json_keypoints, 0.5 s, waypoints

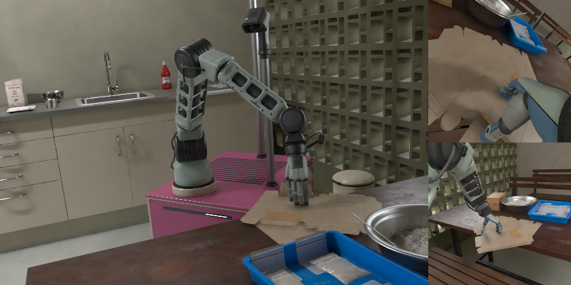R 561 532 27, -24 1 -97, 93 30 -22, 71, tips 13 -3 105, 17 80 105, 4 82 105, -11 81 102, -23 82 89. Camera 1699 931 478, -83 -51 -22, -50 86 -8
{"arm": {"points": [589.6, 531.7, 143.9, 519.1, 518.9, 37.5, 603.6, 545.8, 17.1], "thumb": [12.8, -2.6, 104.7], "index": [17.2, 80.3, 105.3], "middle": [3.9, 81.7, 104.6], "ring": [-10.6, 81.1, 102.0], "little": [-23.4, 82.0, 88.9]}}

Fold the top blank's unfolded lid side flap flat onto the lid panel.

{"arm": {"points": [605.0, 537.0, 137.8, 535.2, 524.4, 34.5, 600.7, 545.7, 12.9], "thumb": [12.8, 11.0, 104.2], "index": [17.2, 71.1, 105.3], "middle": [3.7, 73.3, 105.5], "ring": [-10.6, 73.4, 102.0], "little": [-23.5, 74.8, 92.1]}}
